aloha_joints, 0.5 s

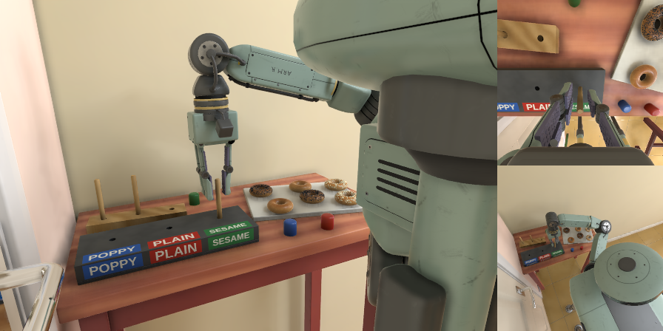R joints 41 112 -62 113 -57 104 -99, 570 144 97, 0 0 -100, 0 -100 0, 26. Torso joints 547. Base. Camera -10 303 307, 90 -35 -27, -37 -93 -4
[0.722, 1.961, -1.088, 1.980, -1.003, 1.815, -1.719, 0.22, 0.547, 0.000, 0.000, 0.000]

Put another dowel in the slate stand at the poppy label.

[0.705, 1.986, -1.069, 1.929, -0.984, 1.845, -1.732, 0.22, 0.547, 0.000, 0.000, 0.000]
